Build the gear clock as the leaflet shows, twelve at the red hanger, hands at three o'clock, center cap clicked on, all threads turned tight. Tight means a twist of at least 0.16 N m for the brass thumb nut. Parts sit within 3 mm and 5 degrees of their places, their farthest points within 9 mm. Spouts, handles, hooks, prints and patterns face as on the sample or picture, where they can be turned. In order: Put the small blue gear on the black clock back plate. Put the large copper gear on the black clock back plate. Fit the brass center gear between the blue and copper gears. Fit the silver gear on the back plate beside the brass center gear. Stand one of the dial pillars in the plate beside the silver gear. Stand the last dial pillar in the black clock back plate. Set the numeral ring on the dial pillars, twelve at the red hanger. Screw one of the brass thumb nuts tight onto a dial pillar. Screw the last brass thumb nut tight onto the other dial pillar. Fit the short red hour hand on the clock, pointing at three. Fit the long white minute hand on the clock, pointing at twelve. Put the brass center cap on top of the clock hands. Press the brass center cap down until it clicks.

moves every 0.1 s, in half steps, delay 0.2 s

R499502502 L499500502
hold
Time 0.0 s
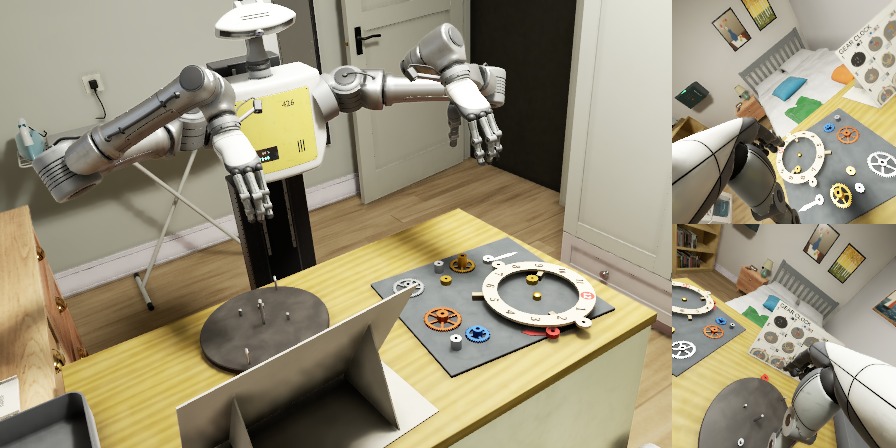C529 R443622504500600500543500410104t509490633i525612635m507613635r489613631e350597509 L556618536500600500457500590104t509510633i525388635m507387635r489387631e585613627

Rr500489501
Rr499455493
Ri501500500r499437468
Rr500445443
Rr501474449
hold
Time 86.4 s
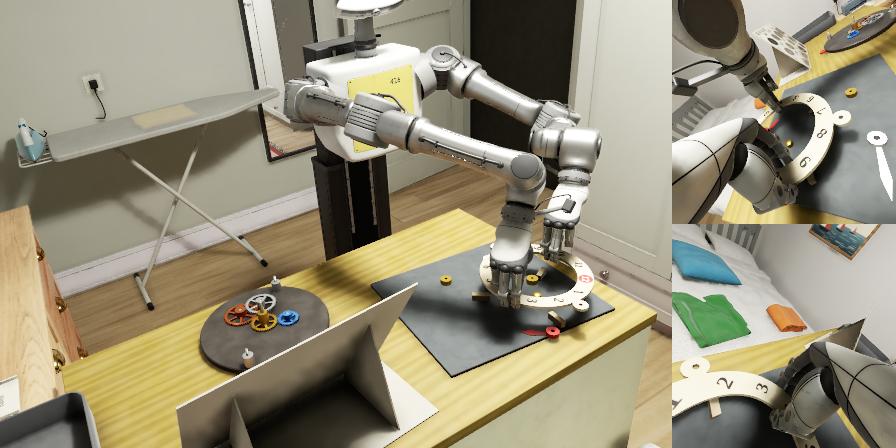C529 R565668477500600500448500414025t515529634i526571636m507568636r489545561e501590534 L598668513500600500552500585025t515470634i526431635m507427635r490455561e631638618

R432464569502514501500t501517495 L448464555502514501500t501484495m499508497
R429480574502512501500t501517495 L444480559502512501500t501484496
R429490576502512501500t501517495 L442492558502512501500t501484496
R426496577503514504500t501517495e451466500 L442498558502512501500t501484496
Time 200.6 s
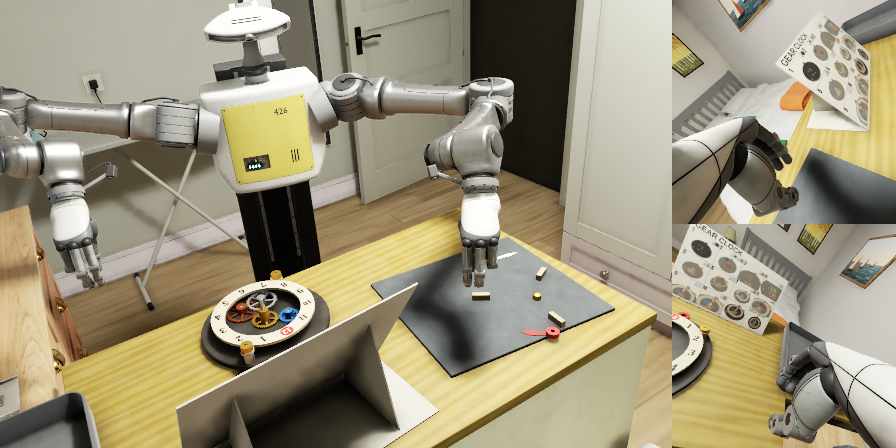C529 R364639477501600500527500404038t514523634i526578635m507578636r489543571e295576561 L551652468499600500509500600032t515473634i526426635m507425636r489457572e578606579

L606526488498480499500
L599538489498482499500
L573558492498488499500
L545576495499494497500
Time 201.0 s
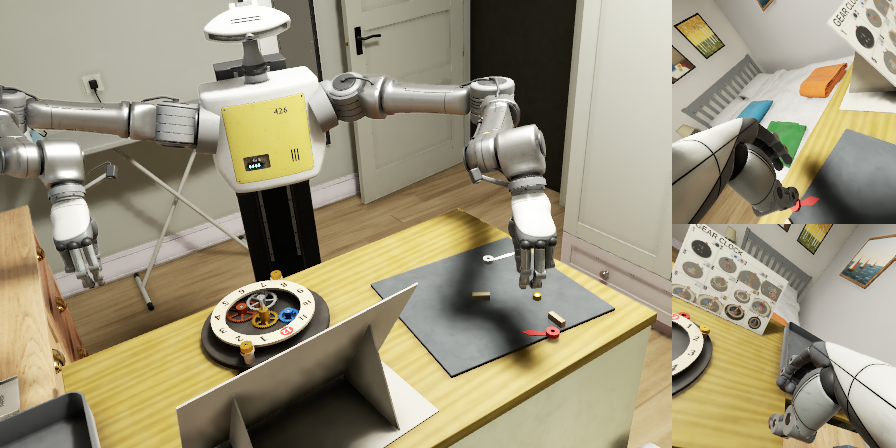C529 R364639477501600500527500404038t514523634i526578635m507578636r489543571e295576561 L575656465499600501494499600032t515473634i526426635m507425636r489457572e578609579

L519586498e492536489
L506586501e493532492
L499570502
L498554504
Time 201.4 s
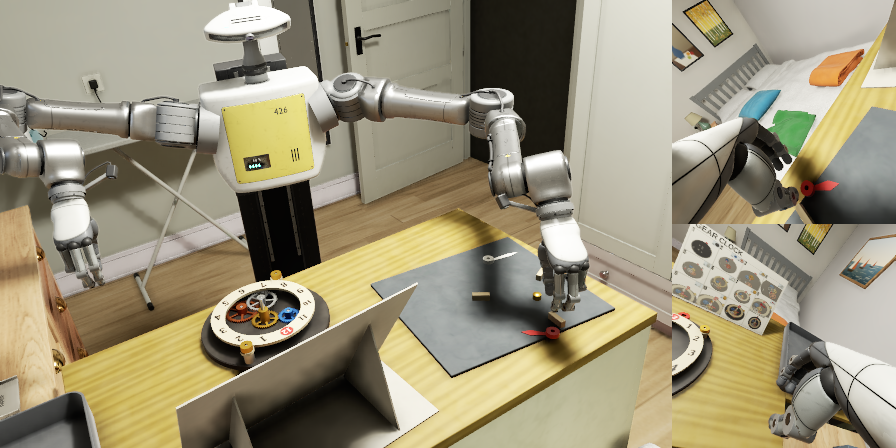C529 R364639477501600500527500404038t514523634i526578635m507578636r489543571e295577561 L583671464500600501490499600032t515473634i526426635m507425636r489457572e577616577

L498528504
hold
hold
L499500502
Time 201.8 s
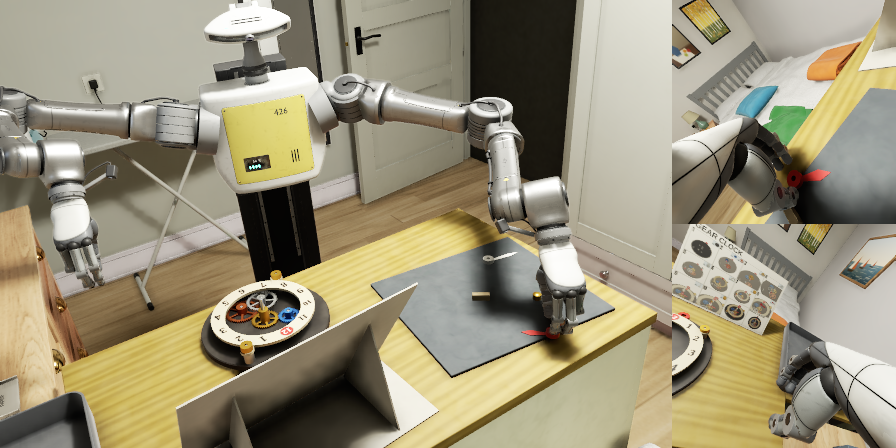C529 R364639477501600500527500404038t514523634i526578635m507578636r489543571e295577561 L583680464500600500490500600032t515473634i526426635m507425636r489457572e577620577

hold
hold
L499502502
L497502501
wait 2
L499500502
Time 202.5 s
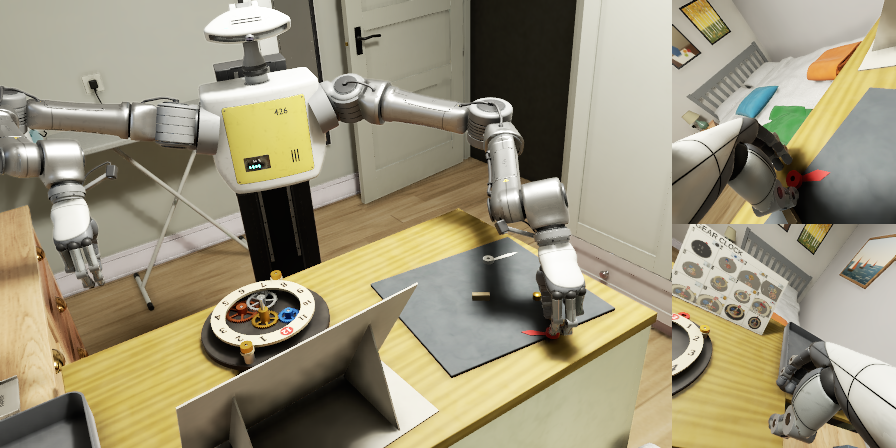C529 R364639477501600500527500404038t514523634i526578635m507578636r489543571e295577561 L583681464500600500490500600032t515473634i526426635m507425636r489457572e577620577

hold
L500506500
L502514501499500502500
L502522501
L502524501
L499518502
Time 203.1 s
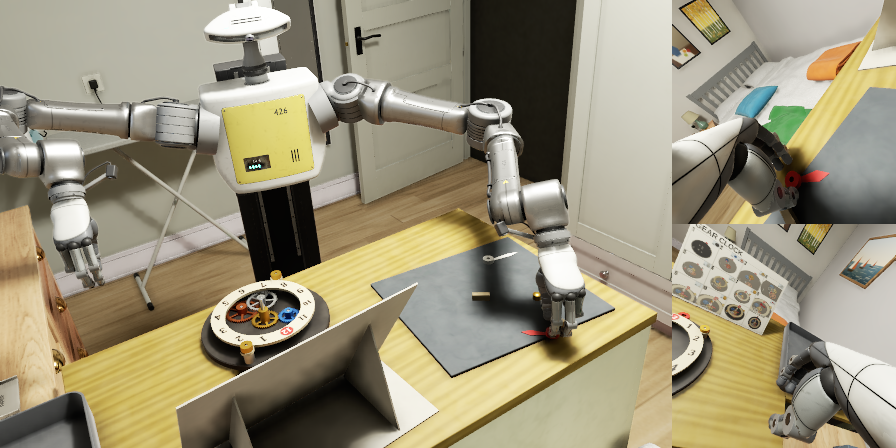C529 R364639477501600500527500404038t514523634i526578635m507578636r489543571e295577561 L583682463500600500490500600032t515473634i526426635m507425636r489457572e576622576

hold
hold
hold
hold
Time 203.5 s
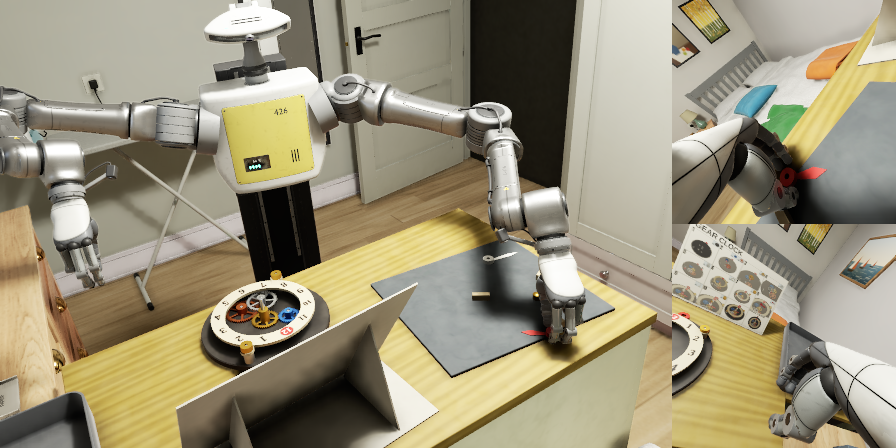C529 R364639477501600500527500404038t514523634i526578635m507578636r489543571e295577561 L583685463500600500490500600032t515473634i526426635m507425636r489457572e576623576

Lt501497500i500503500m500504500
Lt501495500i500505500m500506500
hold
Lt501496500i500505500m500506499
Lt501496500i500505500m500506499
Li500505500m500506500
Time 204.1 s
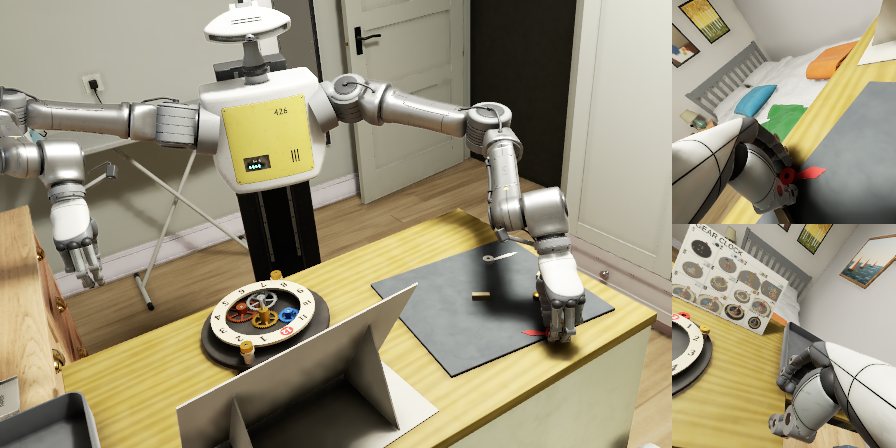C529 R364639477501600500527500404038t514523634i526578635m507578636r489543571e295577561 L583685463500600500490500600022t515469634i526430635m507431636r489457572e576623576

Lt500501500i500505500m499500500
Li500505500m500499499
Lt501496499i500501499m500503498
Lt501490498i499501499m500506499r500500498
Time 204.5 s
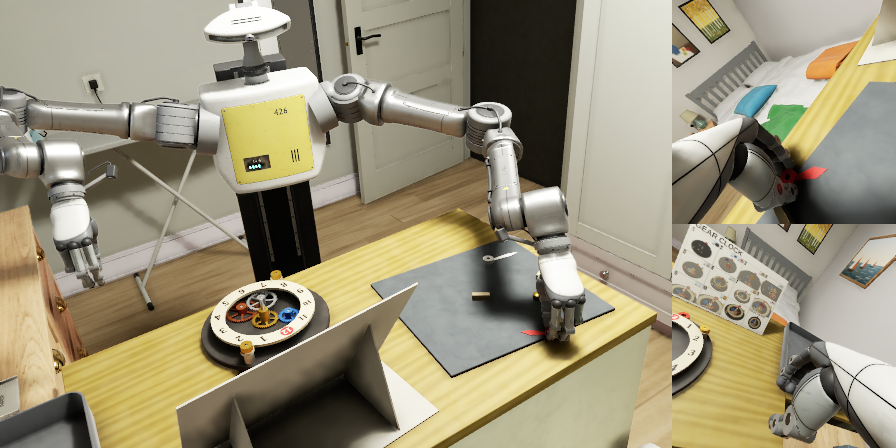C529 R364639477501600500527500404038t514523634i526578635m507578636r489543571e295577561 L583685463500600500490500600020t515470635i526436636m506433636r489457572e576623576

Lt501489498i499501499m500506499r500500497
Lt501492498m500504499r500500497
Lt501492498i500503499m500505498r500500497
Lt501491498i499504499m500506498r500500497
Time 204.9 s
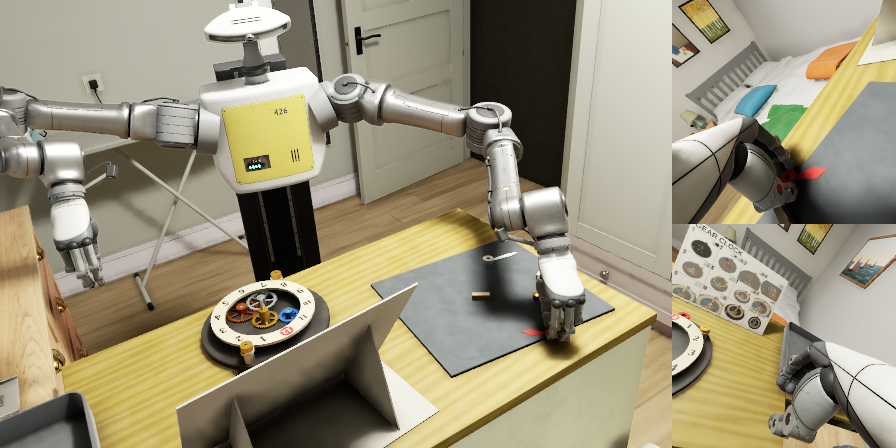C529 R364639477501600500527500404038t514523634i526578635m507578636r489543571e295577561 L583685463500600500490500600017t515468634i526435635m507434636r489457569e576623576

Lt501491498r500500497
L499498502t501490498r500500497
L499484502t501490498r500499497
L496466503t501490498m499507497r500499497
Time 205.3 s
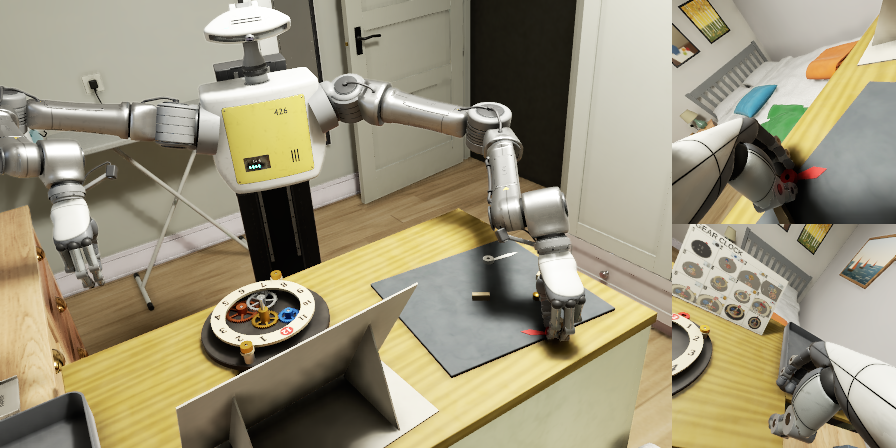C529 R364639477501600500527500404038t514523634i526578635m507578636r489543571e295577561 L583685463500600500490500600017t515468634i525435635m507434636r489457565e576623576

L484444505500496500500
L462426510500492500500t501490498r500499498
L437424514501490498500t501490497r500499498
L418436517500486500500t501488497i500504499m500507497e505464507
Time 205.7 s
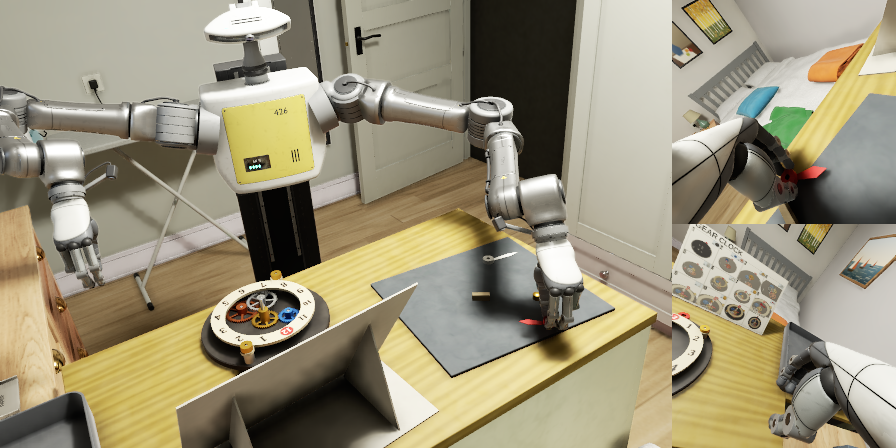C529 R364639477500600500527500404038t514523634i526578635m507578636r489543571e295577561 L579674464500600500487500599017t515468635i525435635m506434636r489456562e578618578

L403450519500482500500t501487496i500505498r500498499
L396464520500480500500t501488497m500508497
L390476519500480500500t501488497
L389484521502480501500t501488497
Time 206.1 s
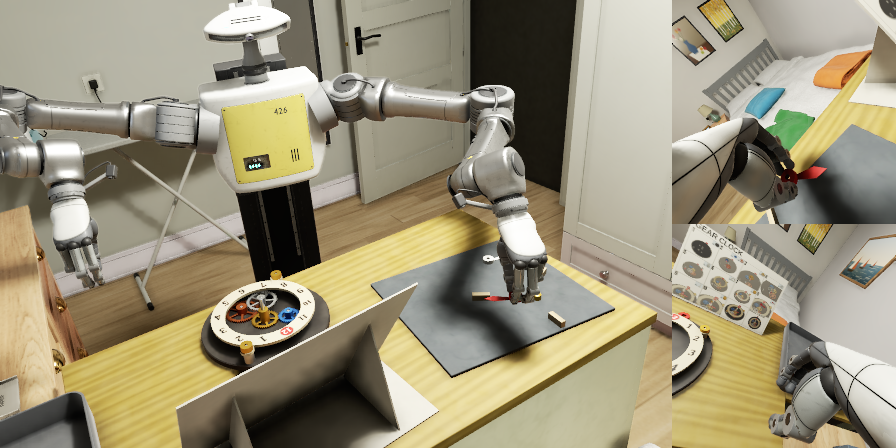C529 R364639477501600500527500404038t514523634i526578635m507578636r489543571e295577561 L560662468501600499475501597016t516467634i526436635m507434636r489453560e578613579

L388490523502480501500t501488497e478496460
L388492523502480501500t501488497
L388496523502480501500t501488497i499504499
L386498522502480501500t501488497
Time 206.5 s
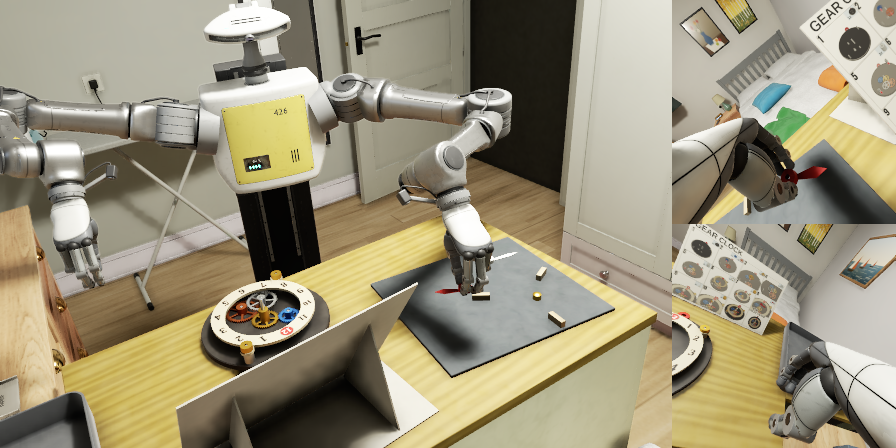C529 R364639477500600500527500404038t514523634i526578635m507578636r489543571e295578561 L537659472501600499461501592016t516468634i526436635m507434636r489453560e575613572

L386502522502480501500t501488497
L386504522502480501500t501488497e443504431
L388504523500480500500t501488497
L388502523500480500500t501488497
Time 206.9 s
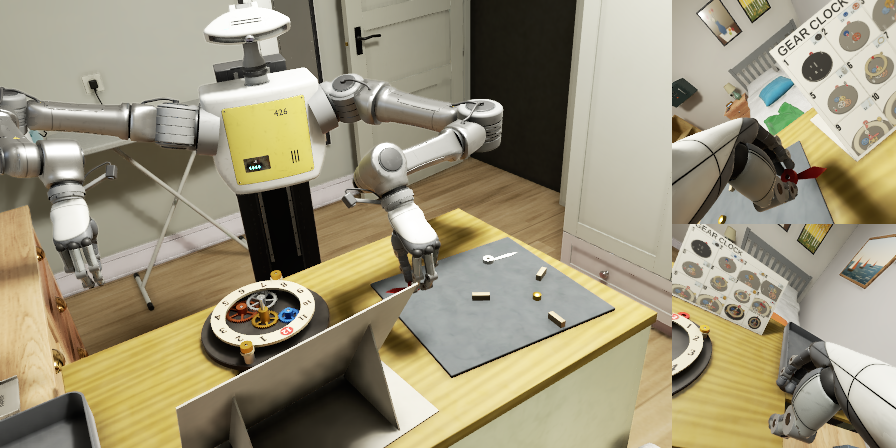C529 R364639477501600500527500404038t514523634i526578635m507578636r489543571e295577561 L513659476500600500447500585016t516468634i526436635m507434636r489453560e565616560

L388502523502480501500t501488497e425490431
L389502521503480499500t501488497m500509496e418450430
L388500523503480499500t501488497e411426431
L390500523502480501500t501488497e407422440
